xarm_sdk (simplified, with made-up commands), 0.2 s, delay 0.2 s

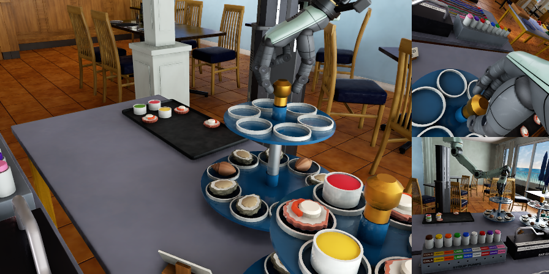R 726 -256 300, 0 0 -100, -20 -98 0, 37, tips 18 26 148, 31 82 150, 8 82 150, -14 52 68. Base. Camera 1436 -491 517, -90 9 -43, 10 100 1
arm.set_servo_cartesian([725.6, -255.5, 299.8, 179.9, 0.0, -11.7])
arm.set_gripper_position(272)
arm.move_thumb(17.9, 26.4, 148.3)
arm.move_index(30.6, 82.3, 150.0)
arm.move_middle(7.9, 82.3, 149.7)
arm.move_ring(-13.6, 51.6, 67.6)
base.move(0.0, 0.0, 0.0)

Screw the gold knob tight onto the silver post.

arm.set_servo_cartesian([725.1, -255.7, 298.7, 179.8, 0.1, 23.6])
arm.set_gripper_position(326)
arm.move_thumb(19.2, 23.4, 148.4)
arm.move_index(30.7, 87.1, 149.9)
arm.move_middle(7.9, 87.5, 149.7)
arm.move_ring(-13.5, 48.4, 78.5)
